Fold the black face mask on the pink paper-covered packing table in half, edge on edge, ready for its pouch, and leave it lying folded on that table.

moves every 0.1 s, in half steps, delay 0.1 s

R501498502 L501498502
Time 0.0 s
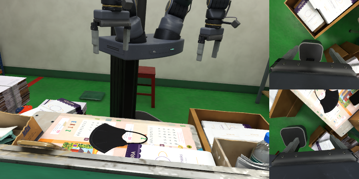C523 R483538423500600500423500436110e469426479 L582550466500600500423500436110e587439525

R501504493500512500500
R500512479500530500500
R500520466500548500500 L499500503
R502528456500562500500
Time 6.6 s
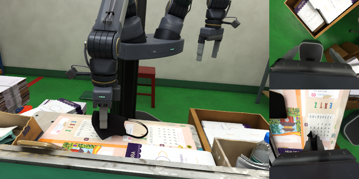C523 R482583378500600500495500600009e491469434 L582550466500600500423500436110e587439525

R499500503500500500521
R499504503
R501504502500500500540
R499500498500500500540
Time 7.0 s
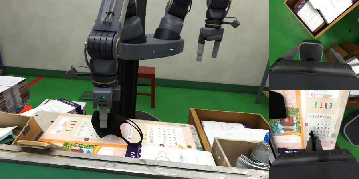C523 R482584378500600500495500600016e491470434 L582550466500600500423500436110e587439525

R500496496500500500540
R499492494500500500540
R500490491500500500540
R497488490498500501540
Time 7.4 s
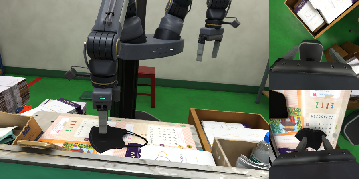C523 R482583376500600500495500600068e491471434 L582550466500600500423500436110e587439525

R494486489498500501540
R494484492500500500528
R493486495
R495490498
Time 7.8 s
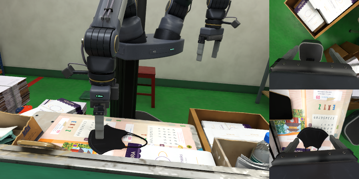C523 R481580374500600500495500600110e491471434 L582550466500600500423500436110e587439525

R498494501
hold
hold
R507508501499502498500
R512518498499506498500
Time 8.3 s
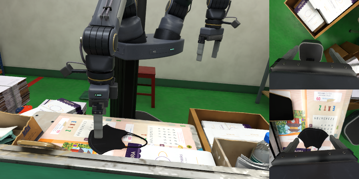C523 R481580374500600500495500600110e491471433 L582550466500600500423500436110e587439525

R514530497498508501500
R514536497498508501500
R511534499500508500500
R504524500500506500500
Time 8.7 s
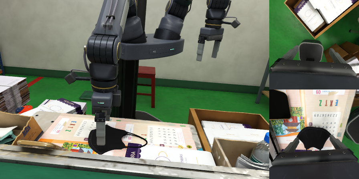C523 R484587373500600500501500600110e493477432 L582550466500600500423500436110e587439525

R501516502
R499510503498500501486
R499506503
R499504503500500500490
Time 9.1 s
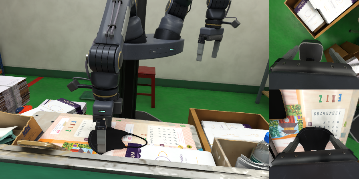C523 R484590373500600500503500600110e493479431 L582550466500600500423500436110e587439525

R499504503499500498490
R499502503499500498490
R500502504500500500490
R500504504498500501490
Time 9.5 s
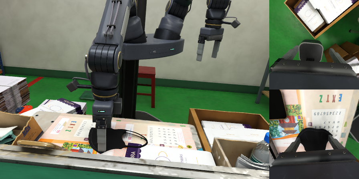C523 R484590373501600500503500600100e492479431 L582550466500600500423500436110e587439525

R500502504498500501490
R499502503500500500490
R501504502500500500490
R499504503498500501490
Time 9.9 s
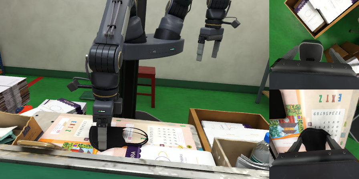C523 R484590373500600500503500600087e493479431 L582550466500600500423500436110e587439525

hold
R499502503
R499502503499500498490
R501504502499500498490
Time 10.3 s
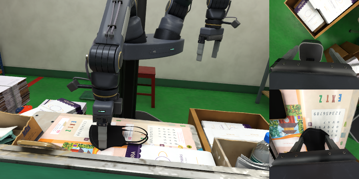C523 R484590373500600500503500600077e493479431 L582550466500600500423500436110e587439525

R499502503500500500490
R500502504498500501490
R500500504498500501490
R502500504500500500490
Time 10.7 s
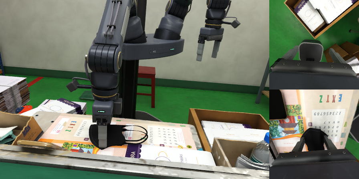C523 R484590373500600500503500600067e493479431 L582550466500600500423500436110e587439525

R501498502500500500490
R499496503500500500490
R499494503500500500490
R499490503500500500490
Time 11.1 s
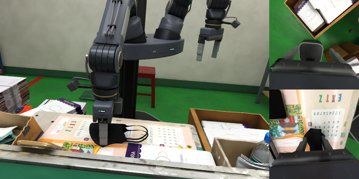C523 R484590373500600500503500600047e493479431 L582550466500600500423500436110e587439525

R501482502498500501490
R501476502498500501490
R501472502500500500490
R500472504500500500490
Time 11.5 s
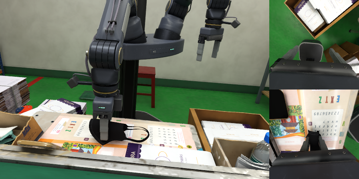C523 R484587373500600499503501600027e493475432 L582550466500600500423500436110e587439525

R499480503500500500490
R499490503500500500491
R499498503500500500491
R501498502500500500495
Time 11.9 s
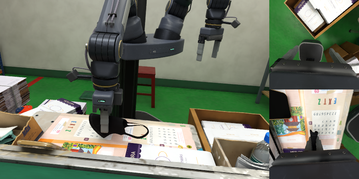C523 R484584373500600500503500600010e493474433 L582550466500600500423500436110e587439525

R501498502499500498495
R501494497488500499500
R498488492473500501500
R501482488457500500500
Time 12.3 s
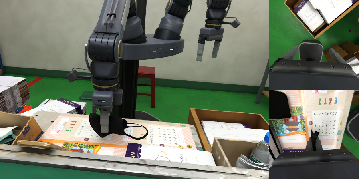C523 R484583372500600494503506600009e493470434 L582550466500600500423500436110e587439525

R501480486446500501500
R500484482440500503500
R499490480437500502500
R497496481440500503500
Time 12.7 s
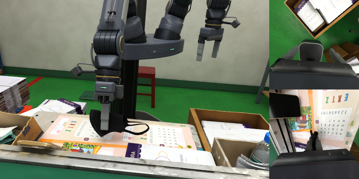C523 R484580369499590457502543590008e486462438 L582550466500600500423500436110e587439525

R497500481445500502500
R500506487454500502500e449544484
R500512496464500501500e466548484
R502518508479500500500e484540486
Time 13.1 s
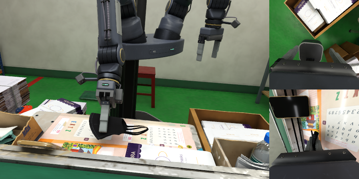C523 R484582366498569428502572569008e474469435 L582550466500600500423500436110e587439525

R500522518490500498500e493528490
R501518522
R501516522500500500514
R500506513
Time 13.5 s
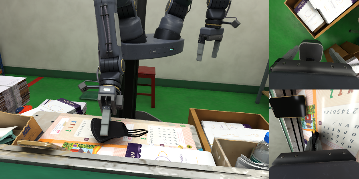C523 R484586369498564423502577564008e473474434 L582550466500600500423500436110e587439525

R498500505500500500537
R499492498
R501484493
R502482490
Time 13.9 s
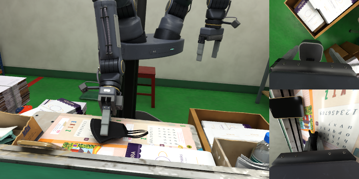C523 R484586369498564423502577564029e473473434 L582550466500600500423500436110e587439525

R500488496
R500492509
R502492524
R502494542
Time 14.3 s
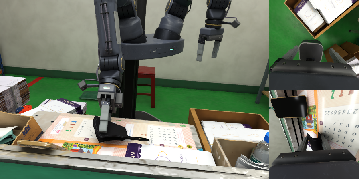C523 R484584369498564423502577564045e473471435 L582550466500600500423500436110e587439525

R501492554
R502484558
R501474556501498502490
R503470539506484508500
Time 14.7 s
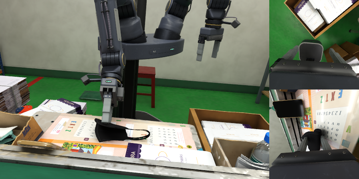C523 R484582380499564423502577564045e471466437 L582550466500600500423500436110e587439525

R505474522516466517491
R508474514526448523500
R508474514530438527500
R504474512532432530500
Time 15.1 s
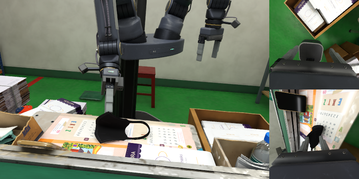C523 R485576385510574434473566570035e468456444 L582550466500600500423500436110e587439525

R505478509533430532500
R500480504534428534500
R498484501534430534500
R495486496533430532500
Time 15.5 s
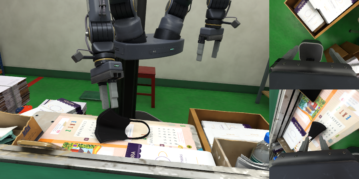C523 R486572386517591461427538556036e458454449 L582550466500600500423500436110e587439525

R500492496532436530500
R498496496530442527500
R500498500526448523500
R496498505521458518500
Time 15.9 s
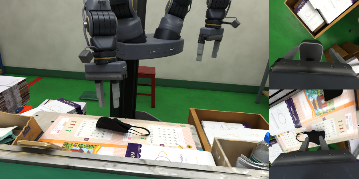C523 R485571384509599489403511522036e457461444 L582550466500600500423500436110e587439525

R497498506516468517500
R498498505510482510500
hold
R499498503500498500500
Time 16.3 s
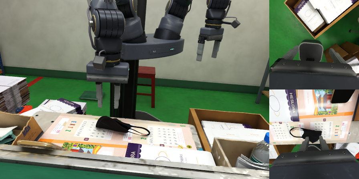C523 R485571384500600500400500503036e460464442 L582550466500600500423500436110e587439525

hold
hold
R502494504498518496540
R502492504499536494540
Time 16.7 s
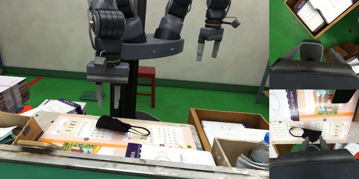C523 R485571384501600500400501503036e460463442 L582550466500600500423500436110e587439525

R501494506498550492540
R502500508496560488540
R503504510493566488540
R501506506493568488537
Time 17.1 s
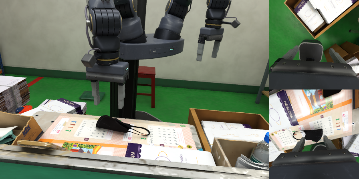C523 R485570385507600496409508541080e460460444 L582550466500600500423500436110e587439525

R504508503493566490500
R501510502491568491500
R501510502491566491500e515488503
R498510501489566492500e523488501
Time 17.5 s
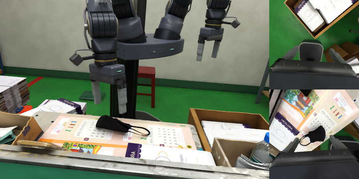C523 R485573386510599486441517579110e463457445 L582550466500600500423500436110e587439525

R498510501488566495500
R498508501486568496500
R498508501487566498500
R496508502488564499500
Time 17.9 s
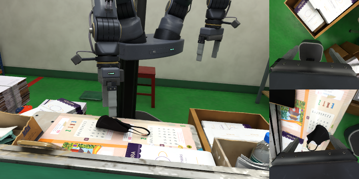C523 R485575385504596474485526595110e474454444 L582550466500600500423500436110e587439525

R496506502489554501500
R496504502491540500500
R496502502496522500500
hold
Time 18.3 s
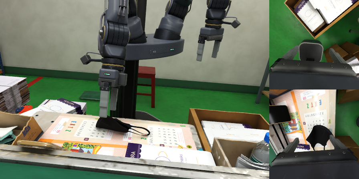C523 R484577385494594468519533593110e488453443 L582550466500600500423500436110e587439525

hold
R501498502
hold
hold
R505510504
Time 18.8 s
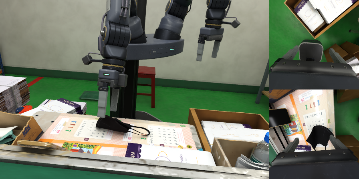C523 R484577385493595468520533592110e488453443 L582550466500600500423500436110e587439525

R508522507
R509526509
R509524509
R506522508
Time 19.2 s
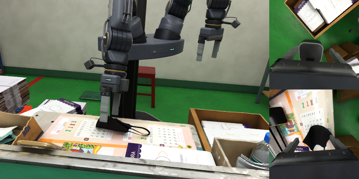C523 R486582386493595468520533592110e491457441 L582550466500600500423500436110e587439525

R504518507
R501510506
R500504504500500500490
R502504508
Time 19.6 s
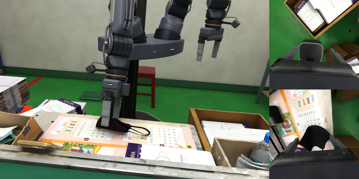C523 R486585387493595468520533592110e492459440 L582550466500600500423500436110e587439525

R501506511502500499480
R503510514504500500500
R502506512504500500490
R502506512506500499490
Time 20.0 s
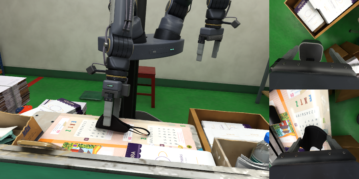C523 R487586389494595471520530593086e492459439 L582550466500600500423500436110e587439525

R501506511506500499490
R501504511506500499495
R502504508504500498500
R501504506
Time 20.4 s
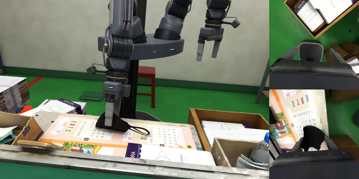C523 R487587391495597475520525595073e489460439 L582550466500600500423500436110e587439525

R500502504500500500500
hold
hold
R498502505500500500490
R500504509500500500490
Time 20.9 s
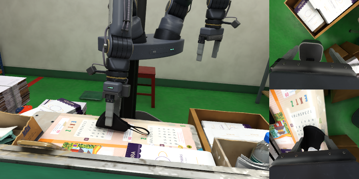C523 R487588391495597476520524595073e489460439 L582550466500600500423500436110e587439525

R499504512500500500490
R501506511
R500506509503500501500
R501504506504500500490
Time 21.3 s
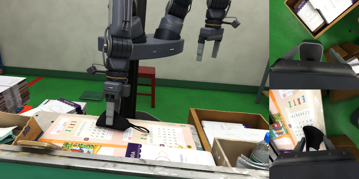C523 R487588393495597478520523595063e488460439 L582550466500600500423500436110e587439525

hold
R500504504
R500504504500500500500
hold
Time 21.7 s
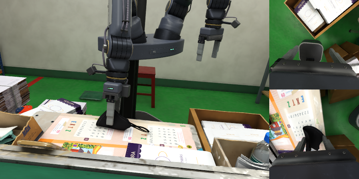C523 R488589393495598480520521596053e488460439 L582550466500600500423500436110e587439525

hold
hold
R501502502502500499494
R501502502504500498500
R499504503508500498500e477510494
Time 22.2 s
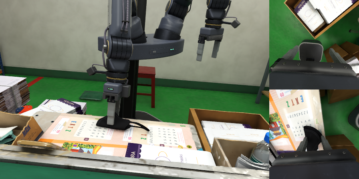C523 R488589393496598481521519596047e486461438 L582550466500600500423500436110e587439525

R499504503512500498500
R499506503514500497500
R501506502514500497500
R501504502516500496503
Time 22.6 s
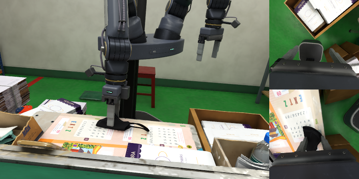C523 R488590393498600490521510597047e481463437 L582550466500600500423500436110e587439525

R500504504516500496500
R499502503516500496500
R500504504514500497500
hold
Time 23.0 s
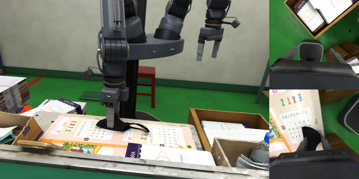C523 R488590393501600502521498598049e478466436 L582550466500600500423500436110e587439525

R499504503504500500500
hold
hold
R500506504
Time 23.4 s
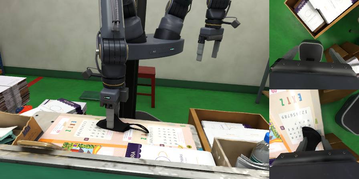C523 R488590393501600504521496598049e478467436 L582550466500600500423500436110e587439525

hold
hold
R499492503498498501515
R498476501496498500500
R500458500496500500500
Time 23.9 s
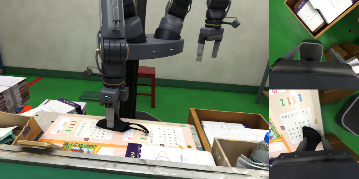C523 R488588393501600502520498598056e478465437 L582550466500600501423500436110e587439525

R501446502498498501500
R500442500500488500500
R499446494500476500471
R497456490500452500500
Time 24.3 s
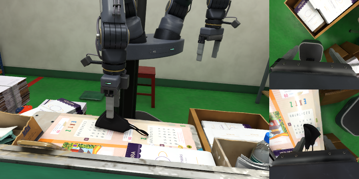C523 R488577393500600501512499599064e477457441 L582550466500600500423500436110e587439525

R498466488500428500500e472496508
R497476486500412500500e467506502
R497482486500406500500
R499488485499402498500
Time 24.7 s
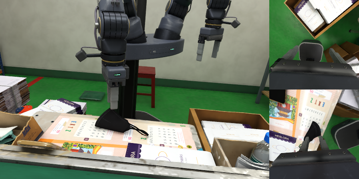C523 R487571389500600501454499589035e471457442 L582550466500600500423500436110e587439525

R500492487499402498500
R498494488500406500500
R498496492500416500500
R499498498500450500500
